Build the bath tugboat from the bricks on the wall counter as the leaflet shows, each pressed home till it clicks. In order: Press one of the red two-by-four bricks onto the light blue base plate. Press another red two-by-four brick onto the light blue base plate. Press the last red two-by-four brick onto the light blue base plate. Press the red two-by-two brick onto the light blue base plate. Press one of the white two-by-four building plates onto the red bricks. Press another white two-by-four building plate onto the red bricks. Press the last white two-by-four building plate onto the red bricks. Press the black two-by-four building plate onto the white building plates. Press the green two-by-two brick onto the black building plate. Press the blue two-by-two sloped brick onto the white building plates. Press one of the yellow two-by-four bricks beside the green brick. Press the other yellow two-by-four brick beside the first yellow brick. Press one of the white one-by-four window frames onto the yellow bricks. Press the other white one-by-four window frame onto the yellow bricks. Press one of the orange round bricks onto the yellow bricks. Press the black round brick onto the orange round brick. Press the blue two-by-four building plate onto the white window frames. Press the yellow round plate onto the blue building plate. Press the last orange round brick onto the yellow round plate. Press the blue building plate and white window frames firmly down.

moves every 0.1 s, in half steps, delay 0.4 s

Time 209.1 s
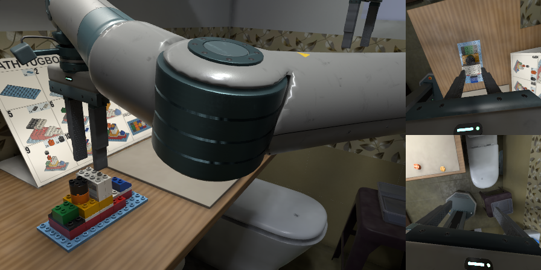C522 R620520489500600500572500570128e687472537 L456570376500600500417499555048e509520311

L555510619500504500505e474504587
L555512619502506499500e477500589
L555512619502506499503e480504594
L555512619e482510601
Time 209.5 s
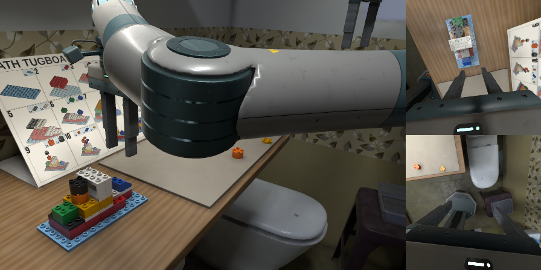C522 R620521489500600500572500570128e687472537 L465573396500600500418500558051e504521322

L555512619500504500500e486510607
L555512619500504500500e491506607
L555514619500506500505
L555512619
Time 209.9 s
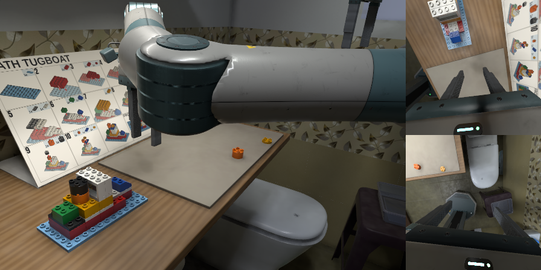C522 R620521489500600500572500570128e687472537 L474576417500600500420500560059e500522337

L555512619502506499500
L554512617
L554512617502506501505
L554512617
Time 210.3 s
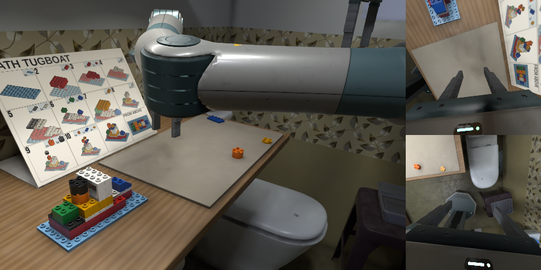C522 R620521489500600500572500570128e687472537 L483578439500600499422500562064e498523356

L555514619501506502503
L555514619
L555512619500506500500
L552512618502506501500
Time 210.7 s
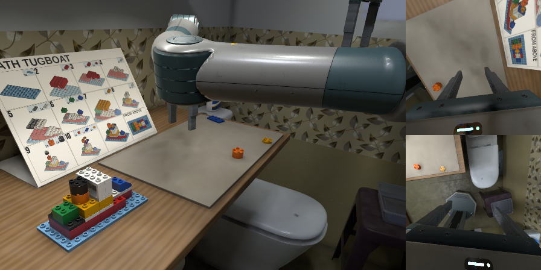C522 R620521489500600500572500570128e687472537 L492581460500600500424501565069e500524376

L552512618502506501505
L552512618
L554512617502504501500
L552512616502504501500
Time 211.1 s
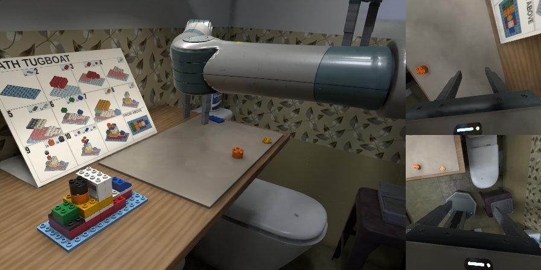C522 R620521489500600500572500570128e687472537 L501583481500600499426501567072e505525396

L549512608502506501503
L539512587
L529512560
L514508531
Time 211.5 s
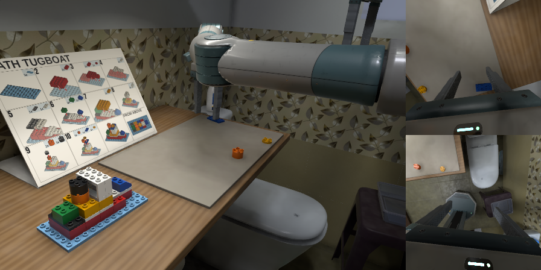C522 R620521489500600500572500570128e687472537 L511586502500600499428501569077e516525417

hold
hold
hold
hold
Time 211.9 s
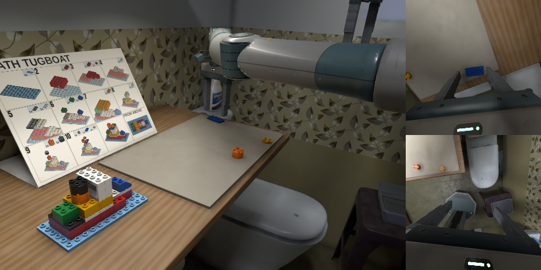C522 R620521490500600500572500570128e687472537 L518589518500600499429501571080e529525434

hold
hold
hold
hold
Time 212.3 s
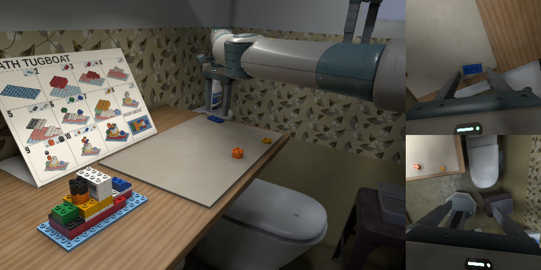C522 R620521489500600500572500570128e687472537 L519589520500600500429500571080e531525435

hold
L500498494
L498498494
L498498494
hold
L501498496
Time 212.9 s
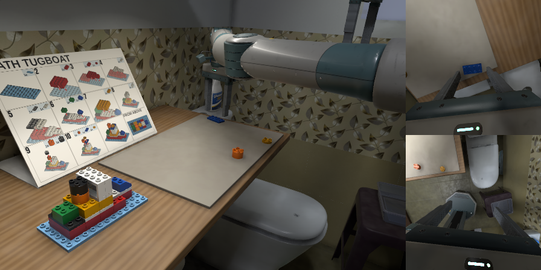C522 R620521490500600500572500570128e687472537 L519589520500600500429500571080e531525435

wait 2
L500514494
L502530493500502500500
L502538493
L501532496
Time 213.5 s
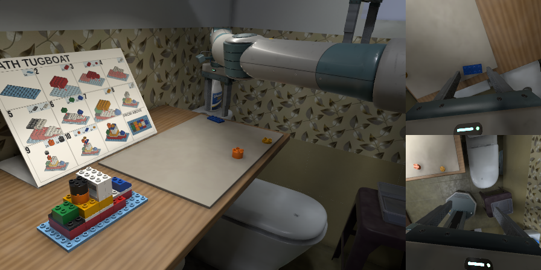C522 R620521490500600500572500570128e687472537 L518589520500600500429500571080e531525435

L501518496
hold
hold
hold
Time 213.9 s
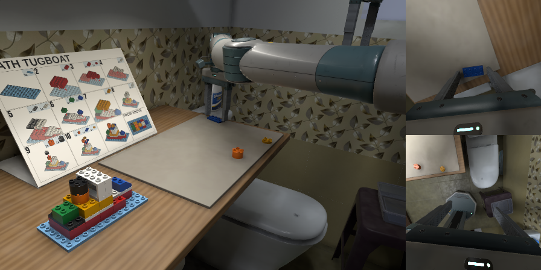C522 R620521490500600500572500570128e687472537 L519594519500600500430500571080e530527435

L501498496500500500460
L501498496500500500460
L501498496500500500460
L501498496500500500490
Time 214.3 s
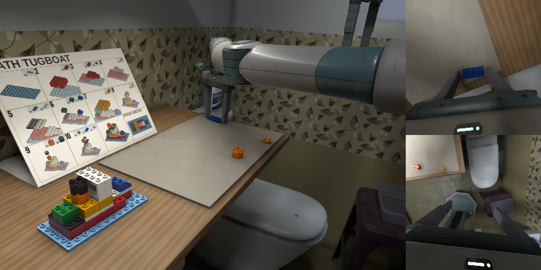C522 R620521490500600500572500570128e687472537 L519596519500600500430500571080e530529434

L501494496500500500490
L499474496500500500490
L497452489
L487444462500498500500
L473450431500496500500
L460466401
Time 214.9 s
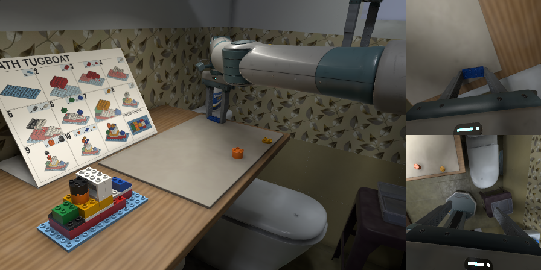C522 R620521490500600500572500570128e687472537 L519596519500600500430500571063e530529434

L452476383499496498500
L449480373499494498500
L449482371499494498500
L449482371499494498500
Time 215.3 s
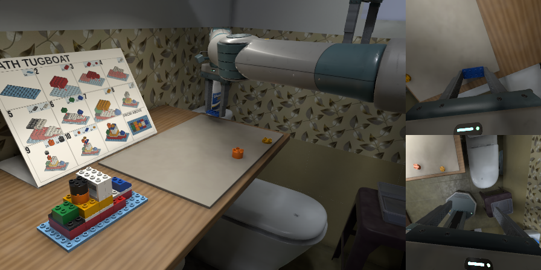C522 R620521490500600500572500570128e687472537 L516588514499600500429499571063e525525429

L449484371498494499500
L449484371498494499500
L449484371498494499500
L449482373499494498500
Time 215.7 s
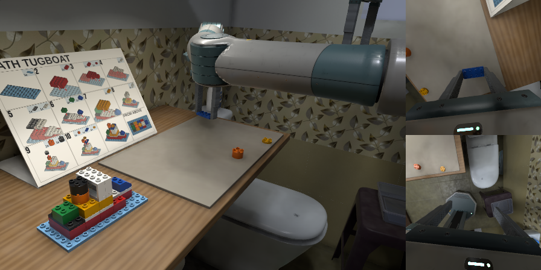C522 R620521489500600500572500570128e688472537 L508584494499600501427499569063e511524408

L449482373
L449482373499496498500
L449484373498494499500
L450484375
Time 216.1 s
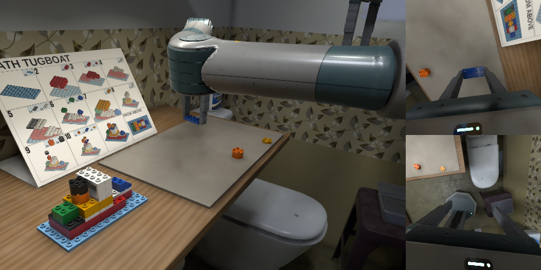C522 R620521489500600500572500570128e688472537 L498582472499600500425499566063e502524387

L450482375498494501500
L450482375500494500500
L450482375500494500500
L450482375500494500500
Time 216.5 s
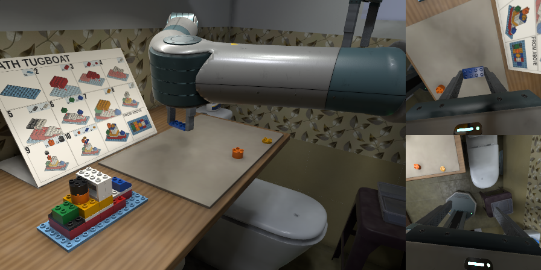C522 R620521489500600500572500570128e687472537 L489579450500600501423499564063e498524366

L450482375
L450482375498494501500
L450482375498494501500
L450482375498494501500
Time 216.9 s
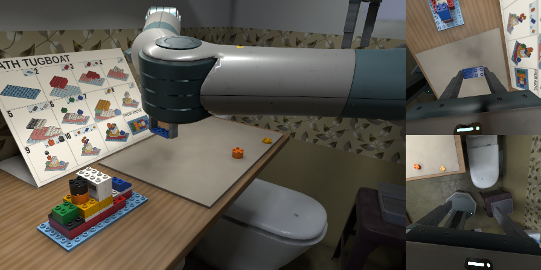C522 R620521489500600500572500570128e687472537 L480576428500600501421499561063e499523346

L450482375498494501500
L450482375
L451482379500494500500
L456484390
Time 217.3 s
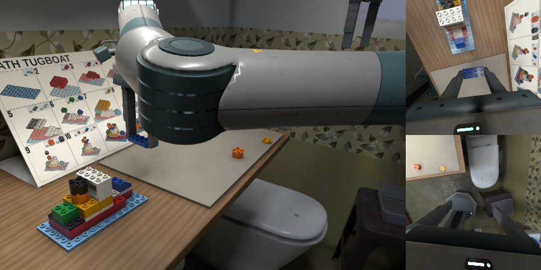C522 R620521489500600500572500570128e687472537 L470574406500600501419500558063e502522329

L464490408498496501500
L478504440
L491516469
L499516490
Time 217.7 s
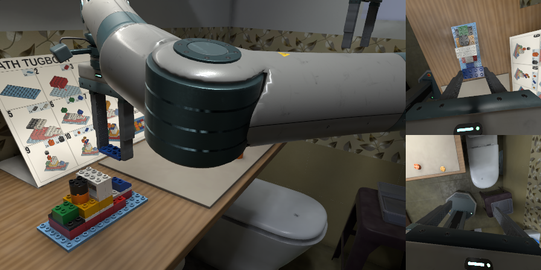C522 R620521489500600500572500570128e687472537 L461571385500600500417500556063e507521315

hold
hold
hold
hold
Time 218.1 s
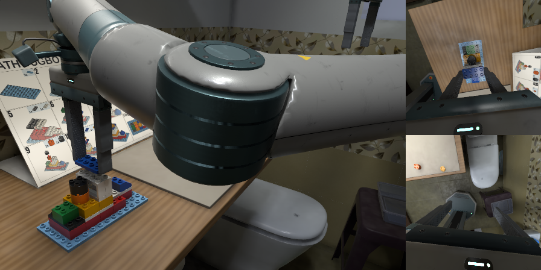C522 R620521489500600500572500570128e687472537 L456571372500600500416500555063e510521309

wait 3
Le500492500
L505496503
L506496505
hold
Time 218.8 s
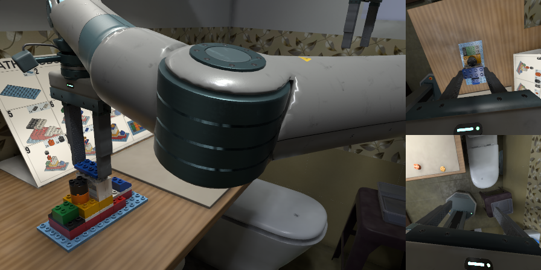C522 R620521489500600500572500570128e687472537 L456573372500600500416500555063e510521308

hold
hold
hold
hold
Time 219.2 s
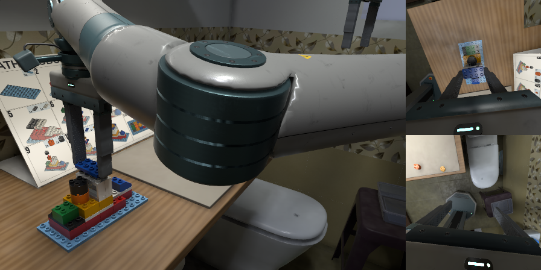C522 R620521489500600500572500570128e687472537 L456573372500600500416500555063e510520308

hold
L502502499
L501508498501498502500
L501508498
L502506499
L502504501
L504508501
L504512501
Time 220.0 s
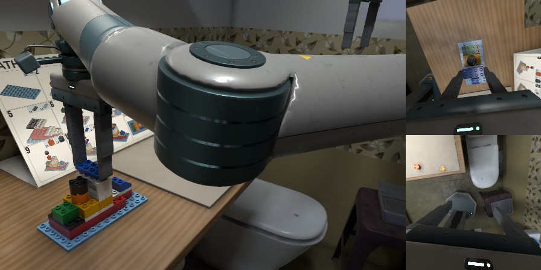C522 R620521489500600500572500570128e687472537 L456574372500600500416500554063e510521308

L504518499
L504526499
L504532499
L504532499
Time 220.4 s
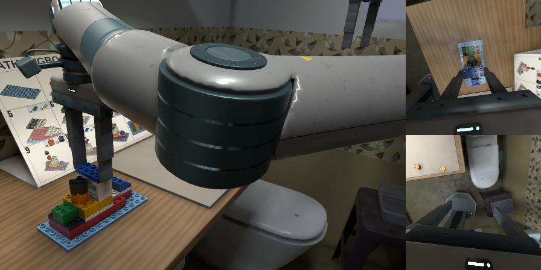C522 R620521489500600500572500570128e687472537 L456575372499600500416499554063e510521308

hold
hold
L502524499
L502512499
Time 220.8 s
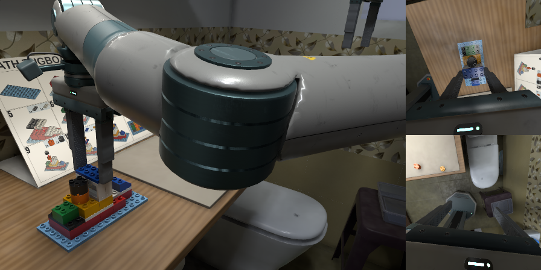C522 R620521489500600500572500570128e687472537 L456576372498600500416498554063e511521308

L504500499
L504498499
hold
L504498499
hold
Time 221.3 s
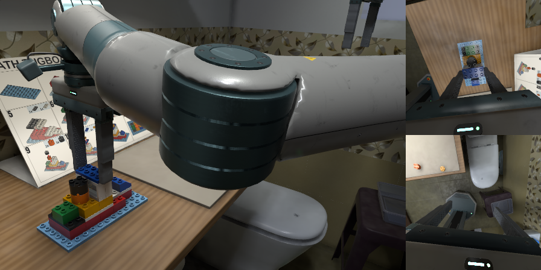C522 R620521489500600500572500570128e687472537 L456576372499600500416499554063e510521308

hold
hold
hold
hold
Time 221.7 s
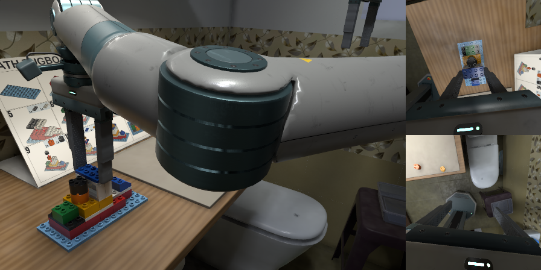C522 R620521489500600500572500570128e687472537 L456576372499600500416499554063e511521308

hold
hold
L504498499499500498511
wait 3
L502490499
L502476499
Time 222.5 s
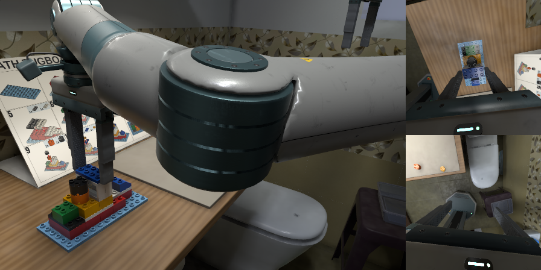C522 R620521489500600500572500570128e687472537 L456576372499600500416499554074e511521307

L511464507
L523460520
L546468541500500500497
L567488563
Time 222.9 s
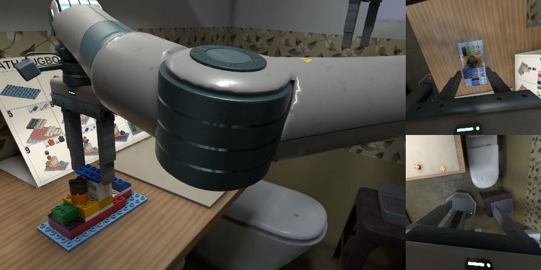C522 R620521489500600500572500570128e687472537 L456575372500600500416500554074e511521308

Re498502501 L584506579e489498524
L593514587500498500500
L595514588500496500496
L596514590
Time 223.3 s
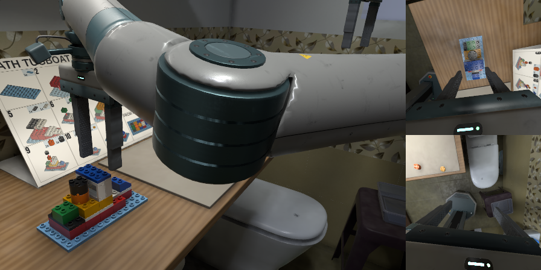C522 R620521489500600500572500570128e687472537 L460570377499600500416499554071e510520309

L596516590501496498500
L596516590
L596516590501496498496
L596516590e475504576
